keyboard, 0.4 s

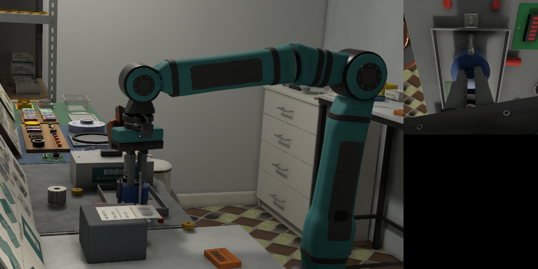R -128 393 1364, 0 100 0, -85 0 -53, 13. Base. Camera 465, 1 20 98, 100 -6 0

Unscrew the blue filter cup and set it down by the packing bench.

> q48 x13
